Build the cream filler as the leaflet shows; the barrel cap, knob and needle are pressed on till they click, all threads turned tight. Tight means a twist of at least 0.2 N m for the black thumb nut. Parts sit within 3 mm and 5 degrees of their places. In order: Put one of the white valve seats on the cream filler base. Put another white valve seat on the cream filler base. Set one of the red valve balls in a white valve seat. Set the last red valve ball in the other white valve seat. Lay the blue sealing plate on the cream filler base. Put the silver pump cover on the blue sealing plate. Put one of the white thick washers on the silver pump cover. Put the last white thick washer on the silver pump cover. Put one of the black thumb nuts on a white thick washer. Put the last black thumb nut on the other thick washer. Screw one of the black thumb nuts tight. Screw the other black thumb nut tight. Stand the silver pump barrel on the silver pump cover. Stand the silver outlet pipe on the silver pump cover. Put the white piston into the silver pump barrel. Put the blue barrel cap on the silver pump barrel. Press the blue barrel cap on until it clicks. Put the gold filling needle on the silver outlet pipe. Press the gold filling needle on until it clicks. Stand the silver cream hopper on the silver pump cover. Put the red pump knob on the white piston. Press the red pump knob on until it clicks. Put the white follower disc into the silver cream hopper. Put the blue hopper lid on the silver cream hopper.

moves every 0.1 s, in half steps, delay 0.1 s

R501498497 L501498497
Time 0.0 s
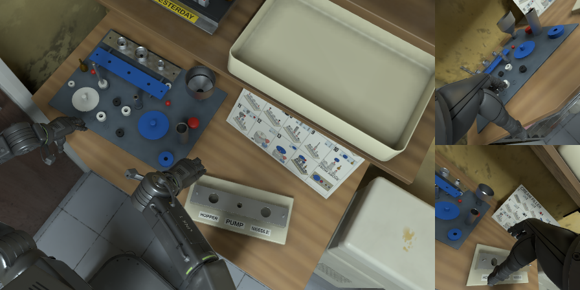C570 R490747320500600500563500578081t513490603i518589604m503590605r489590602l476588586e515687237 L403791360500600500437500422080t513510603i518411604m503410605r489410602l476412586e326762303

hold
Li501500500r500509501l500502501
Lm501500500r500536496l502520506
Li502500500m502500500r502553473l505545497
Lr502543457l506551473
Lr502519463l503531461
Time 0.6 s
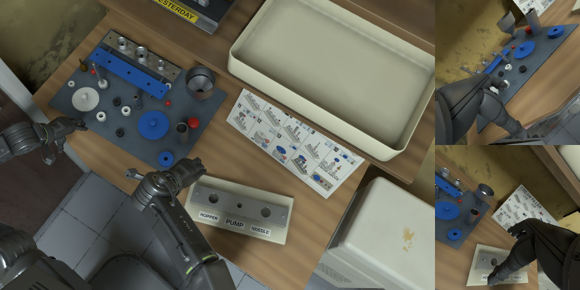C570 R490747320500600500563500578081t513490603i518589604m503590605r489590602l476588586e515687237 L403791360500600500437500422080t513510603i519411604m505410605r490458587l480448589e326762303

Ll501509471
Ll500500487
Lr500500496l501500495
hold
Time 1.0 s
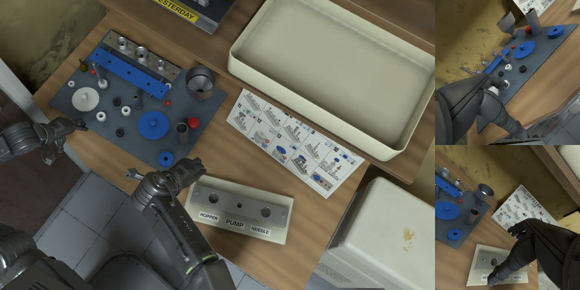C570 R490747320500600500563500578081t513490603i518589604m503590605r489590602l476588586e515687237 L403791360500600500437500422080t513511603i520411604m505410605r491467559l482468552e326762303

Ri501500500r500491501l500498501
R500500496m501500500r500464495l502480506
Ri502500500m502500500r502447473l505455497 Lr500499499
Rr502458456l506449473
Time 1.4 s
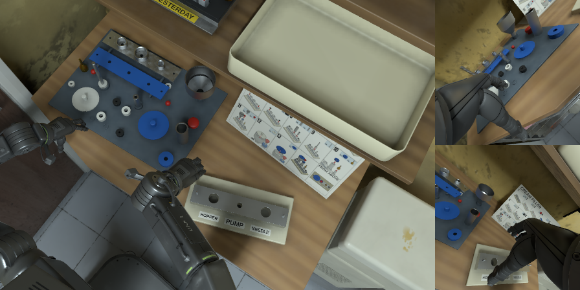C570 R490747320500600500563500578081t513490603i519589604m504590605r489564601l478575591e515687237 L403791360500600500437500422080t513511603i520411604m505410605r491467556l482467550e326762303

Rr502481463l503469461
Rl502491469
Rl500500489
Rr500501496l501500496
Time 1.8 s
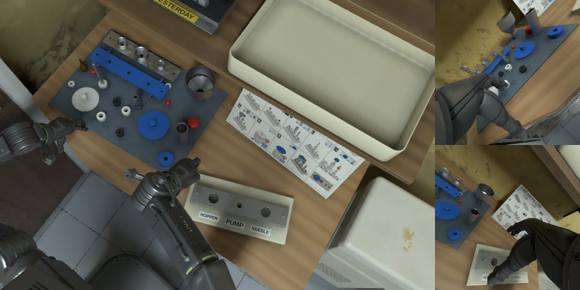C570 R490747320500600500563500578081t513489603i520589604m505590605r491533559l482533553e515687237 L403791360500600500437500422080t513511603i520411604m505410605r492466555l482467550e326762303

Rr500500498
Rr500500498 L505498497500502500500
Rr500500499 L516498495500506500500
L527498494502510499500e510502517
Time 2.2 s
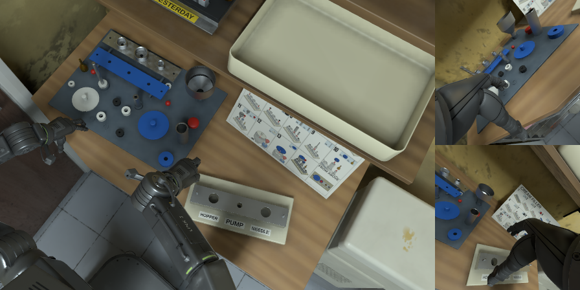C570 R490747320500600500563500578081t513489603i520589604m505590605r492533556l482532551e515687237 L404791360500600500437500422080t513511603i520411604m505410605r492466555l482467550e326762303

L537496492501512497500e513506522
L546494492501516497500e521506532
L554492490501520497500e522496538
L560490488503524501500e526492545
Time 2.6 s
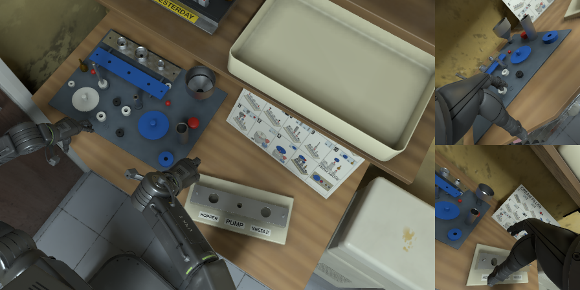C570 R490747320500600500563500578081t513489603i520589604m505590605r492533556l482532551e515687237 L410791359501600500431501428080t513511603i520411604m505410605r492466555l482467550e329762308

L564488486504526502500e528486548
L564486486505528504500e529480550
L557482488507528505500e534470550
L550480490508528507500e532460546
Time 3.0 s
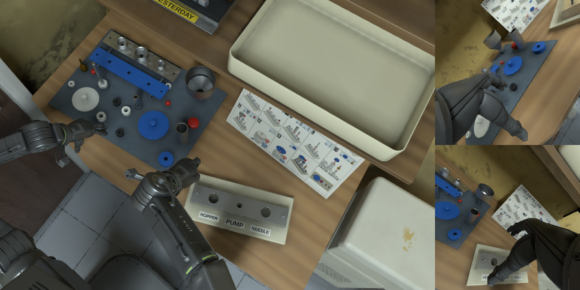C570 R490747320500600500563500578081t513489603i520589604m505590605r492533556l482532551e515687237 L421789358499600502421501439080t513511603i520411604m505410605r492466555l482467550e334758317

L538478494510526510500e529450541
L525478499511522515500e523442535
L508476507513518518500e515432526
L489474513513512518500e504428511
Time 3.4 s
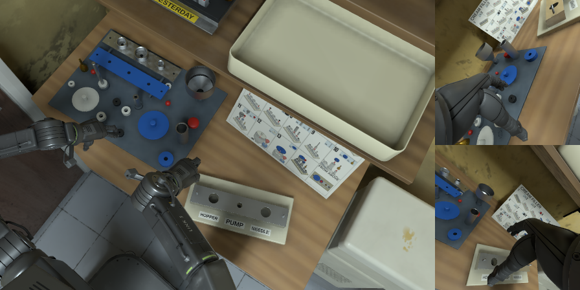C570 R490747320500600500563500578081t513489603i520589604m505590605r492533556l482532551e515687237 L427786358493599508413498451080t513511603i520411604m505410605r492466555l482467550e338749323

L470472520513506518500e495428499
L451472524513500518500e483430482
L433472527513494518500e478436471
L418472529511488515500e470442457
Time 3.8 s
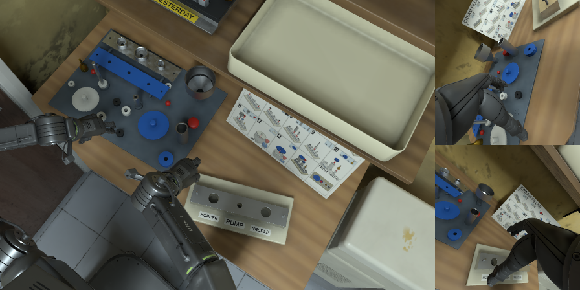C570 R490747320500600500563500578081t513489603i520589604m505590605r492533556l482532551e515687237 L422782362483597516412492454080t513511603i520411604m505410605r492466555l482467550e336737321

L403476528507482512500e462458446
L396480523504478507500e460474440
L393486518502474503500e454488432
L392494509499474498500e453504428
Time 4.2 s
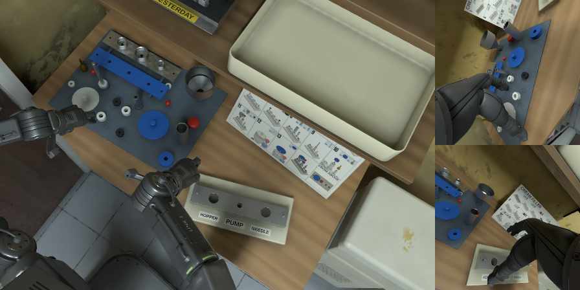C570 R490747320500600500563500578081t513489603i520589604m505590605r492533556l482532551e515687237 L405778367475595518417489445080t513511603i520411604m505410605r492466555l482467550e330730311

L397504502498472492500e454520425
L405514495495474487500e462532430
L417522488493476483500e465540432
R501498497 L431530485490478483500e469550439
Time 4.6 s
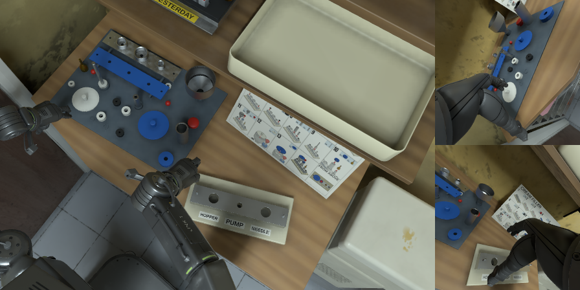C570 R490747320500600500563500578081t513489603i520589604m505590605r492533556l482532551e515687237 L388779367478597513426492433080t513511603i520411604m505410605r492466555l482467550e322734298

L445534481491480480500e475556445
L458536480491484480500e483556454
Re498502501 L472536479491486480500e488554459
L482534481492490482500e494554469
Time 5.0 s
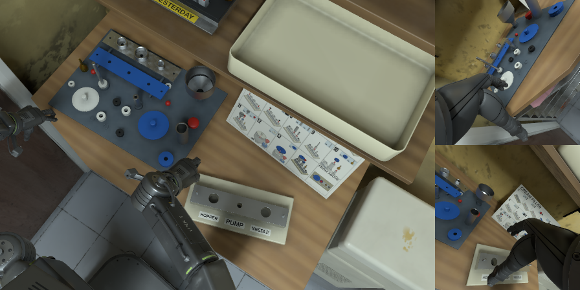C570 R490747320500600500563500578081t513489603i520589604m505590605r492533556l482532551e515687237 L380785365488599505433496426080t513511603i520411604m505410605r492466555l482467550e319743289

L490530483493492483500e494544473
L496526486494494485500e499538482
L500520488496496489500e499528487
L502510492e500518493
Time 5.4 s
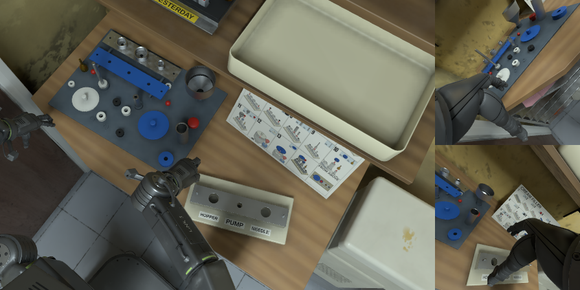C570 R490747320500600500563500578081t513489603i520589604m505590605r492533556l482532551e515687237 L378790362498600501436499423080t513511603i520411604m505410605r492466555l482467550e318750285

L500506493498498497500
hold
hold
hold
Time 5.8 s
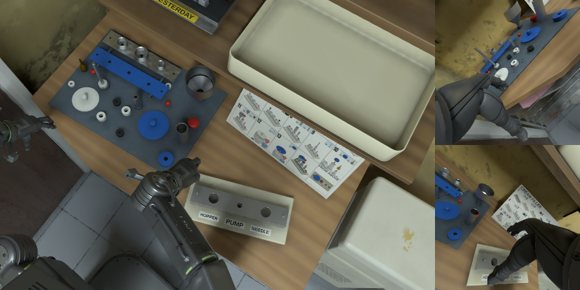C570 R490747320500600500563500578081t513489603i520589604m505590605r492533556l482532551e515687237 L378792361500600500437500422080t513511603i520411604m505410605r492466555l482467550e318751285

hold
hold
L500496496
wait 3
R522506490500492500500
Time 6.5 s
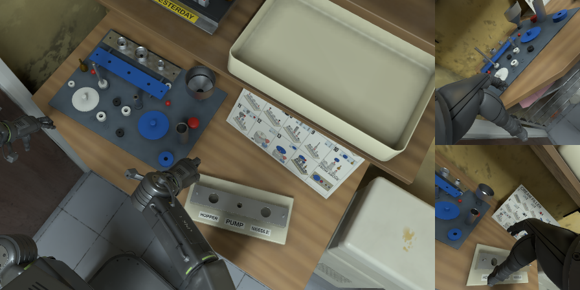C570 R490747320500600500563500578081t513489603i520589604m505590605r492533556l482532551e515687237 L378791361500600500437500422080t513511603i520411604m505410605r492466555l482467550e318751285

R547512485500482500500
R578522475500470500500
R600528470500462500500
R612532465500458500500e590554427
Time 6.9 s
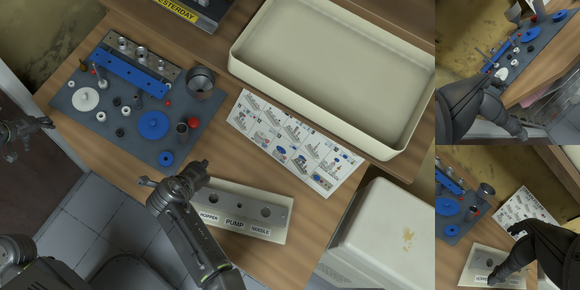C570 R501750317500600500551500586081t513489603i520589604m505590605r492533556l482532551e525692231 L378791361500600499437500422080t513511603i520411604m505410605r492466555l482467550e318751285

R616532465500456500500e585562423
R614532466502456499500e576566424
R614532466502454499500e569572428
R616534465500454500500e560574433 L501498497
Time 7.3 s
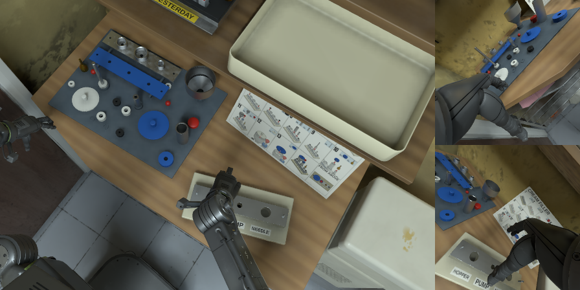C570 R517755313500600500531500595081t513489603i520589604m505590605r492533556l482532551e535699221 L378791361500600499437500422080t513511603i520411604m505410605r492466555l482467550e318751285

R618534464500454500500e553576439
R618534464500456500500e544576449
R616534465502456499500e536574458
R616534465502454499500e529570470
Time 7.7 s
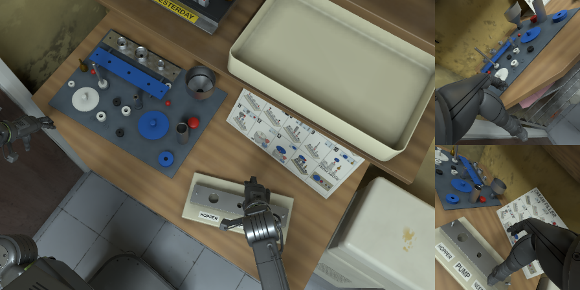C570 R539761307499600500502500600081t513489603i520589604m505590605r492533556l482532551e546715209 L378791361500600500437500422080t513511603i520411604m505410605r492466555l482467550e318751285

R616534465502454499500
R614532466502454499500
R610530466501456497500
R592526472501464497500
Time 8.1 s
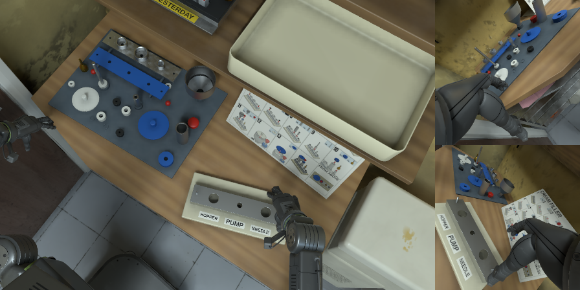C570 R558767301499600500476500597081t513489603i520589604m505590605r492533556l482532551e550726207 L379791361500600500437500422080t513511603i520411604m505410605r492466555l482467550e318751285

R569520479502472499500
R540512486
R518506492499492498500
R504500495499496498500
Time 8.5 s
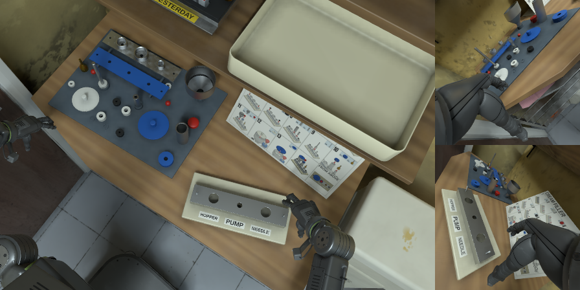C570 R568770299499600501465499594081t513489603i520589604m505590605r492533556l482532551e550730209 L379791361500600500437500422080t513511603i520411604m505410605r492466555l482467550e318751285

hold
hold
hold
B504498501
B514494503
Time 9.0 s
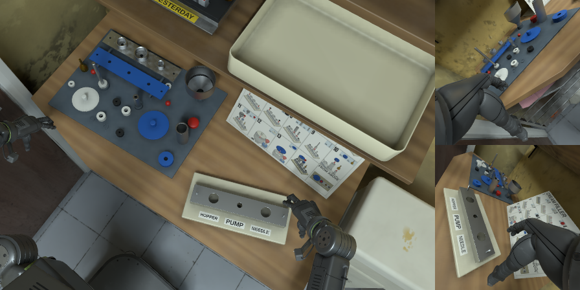C570 R568770299500600500464500593081t513489603i520589604m505590605r492533556l482532551e551730210 L378791361500600500437500422080t513511603i520411604m505410605r492466555l482467550e318751285

B528488506
B539482508
B546479509
B546480509
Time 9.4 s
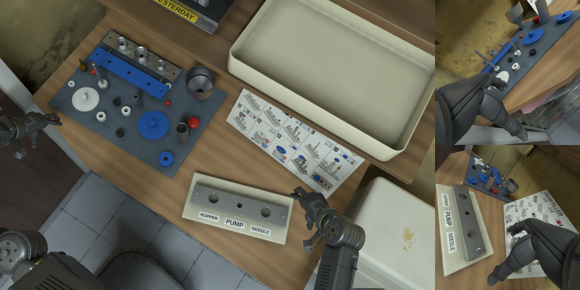C570 R578769308500600500462500593081t513489603i520589604m505590605r492533556l482532551e566730220 L388791366500600500439500421080t513511603i520411604m505410605r492466555l482467550e332751290

B540483508
B528488506
B513494503
hold
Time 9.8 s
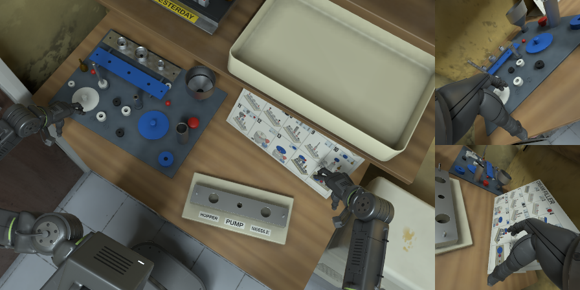C570 R592771319499600500460500592081t513489603i520589604m505590605r492533556l482532551e577730228 L401791374500600499440499420080t513511603i520411604m505410605r492466555l482467550e342751294

hold
hold
hold
hold
